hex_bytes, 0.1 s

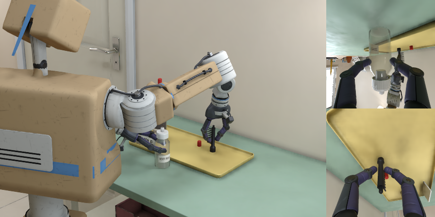R 181 782 1784, -9 98 18, -91 -1 -41, 16, tips 0 -16 146, 0 16 147. L -1 764 1674, 88 47 3, -3 0 100, 43, tips 0 30 146, 0 -30 145. Base. Camera 838, 0 35 94, 100 0 0

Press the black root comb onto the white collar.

800800800800800800FFF8008108008007EF7FF800800800800800800C57800800800800800800800800800
